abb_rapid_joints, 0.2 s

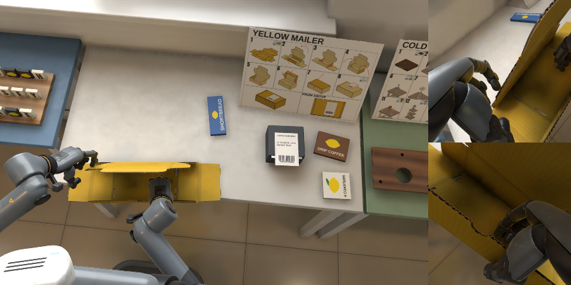R joints -13 17 -47 119 -17 -66 39, 394 -34 18, -1 7 -100, 98 20 0, 44, tips 17 15 123, 26 76 124, 6 75 123, -15 69 121. L joints -7 55 -19 140 44 -67 32, 414 173 137, -16 -19 -97, -93 35 8, 28, tips 17 -16 108, 27 -77 109, 6 -43 75, -13 -40 67. Torso joints 629. Base. Camera 88 -239 1298, 37 3 -93, 10 -99 1
T_ROB_R: MoveAbsJ [-13.2,17.0,-47.0,119.2,-16.5,-65.8,38.5], vmax, fine, tool0;
T_ROB_R: g_MoveTo 43.7;
T_ROB_R: Set_thumb [16.6,15.2,123.4];
T_ROB_R: Set_index [26.2,76.4,124.5];
T_ROB_R: Set_middle [5.6,74.5,123.1];
T_ROB_R: Set_ring [-14.6,69.3,121.2];
T_ROB_L: MoveAbsJ [-7.5,55.0,-18.7,140.5,43.6,-67.0,32.4], vmax, fine, tool0;
T_ROB_L: g_MoveTo 27.6;
T_ROB_L: Set_thumb [17.0,-15.9,107.6];
T_ROB_L: Set_index [26.7,-76.6,108.7];
T_ROB_L: Set_middle [5.6,-43.3,75.4];
T_ROB_L: Set_ring [-13.1,-40.3,66.7];
Set_torso [629.2];
Set_base [0.0,0.0,0.0];

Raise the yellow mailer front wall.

T_ROB_R: MoveAbsJ [-13.0,16.8,-46.8,117.9,-15.2,-66.5,38.4], vmax, fine, tool0;
T_ROB_R: g_MoveTo 42.6;
T_ROB_R: Set_thumb [16.6,14.3,123.4];
T_ROB_R: Set_index [26.5,73.1,124.3];
T_ROB_R: Set_middle [5.6,74.2,124.8];
T_ROB_R: Set_ring [-14.9,69.4,121.3];
T_ROB_L: MoveAbsJ [-4.3,54.8,-19.1,138.5,45.5,-68.1,32.2], vmax, fine, tool0;
T_ROB_L: g_MoveTo 27.1;
T_ROB_L: Set_thumb [16.8,-15.6,107.6];
T_ROB_L: Set_index [26.8,-75.5,108.6];
T_ROB_L: Set_middle [5.6,-43.0,75.5];
T_ROB_L: Set_ring [-13.1,-40.2,66.7];
